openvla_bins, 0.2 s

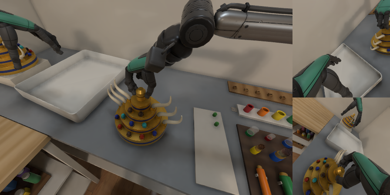R -17 -16 362, -1 70 72, -85 -38 37, 25, tips 14 26 124, 24 66 125, 6 65 125, -10 40 65, -21 39 58. L -328 -124 369, -1 70 71, -57 58 -58, 96, tips 15 12 123, 21 -106 124, 4 -106 125, -13 -107 122, -28 -104 102. Base. Head -3 31. Camera 405, 1 -70 -72

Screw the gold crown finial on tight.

128 128 128 127 181 182 23 129 130 128 128 126 127 128 126 127 128 128 127 129 128 127 128 128 128 128 128 128 255 128 128 128 128 128 128 128 128 128 128 128 128 128 128 128 128 128 128 128 128
